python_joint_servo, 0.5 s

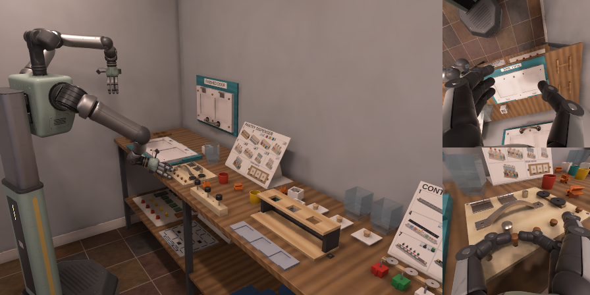R joints 51 29 -96 82 -45 -101 -106, 591 -301 851, 65 -69 -31, -71 -70 6, 9, tips 0 -17 129, 23 83 143, 0 10 131, -23 89 140. L joints 140 19 -133 83 -76 49 13, 577 191 1272, -1 0 -100, 63 77 -1, 76, tips 0 48 145, 23 -46 147, 0 -46 146, -23 -46 147. Torso joints 824. Base. Camera -685 -1700 1619, 74 59 -32, 63 -78 0
right.servo_j([0.895, 0.512, -1.677, 1.423, -0.787, -1.762, -1.844])
right.gripper.move(0.009)
right.move_thumb(0.000, -0.017, 0.129)
right.move_index(0.023, 0.083, 0.143)
right.move_middle(0.000, 0.010, 0.131)
right.move_ring(-0.023, 0.089, 0.140)
left.servo_j([2.438, 0.325, -2.318, 1.442, -1.323, 0.857, 0.219])
left.gripper.move(0.076)
left.move_thumb(0.000, 0.048, 0.145)
left.move_index(0.023, -0.046, 0.147)
left.move_middle(0.000, -0.046, 0.146)
left.move_ring(-0.023, -0.046, 0.147)
torso.move(0.824)
base.move(0.000, 0.000, 0.000)

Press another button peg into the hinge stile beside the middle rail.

right.servo_j([0.897, 0.502, -1.691, 1.407, -0.783, -1.753, -1.835])
right.gripper.move(0.000)
right.move_thumb(0.000, -0.013, 0.127)
right.move_index(0.023, 0.082, 0.143)
right.move_middle(0.000, 0.006, 0.128)
right.move_ring(-0.023, 0.091, 0.138)
left.move_thumb(0.000, 0.048, 0.144)
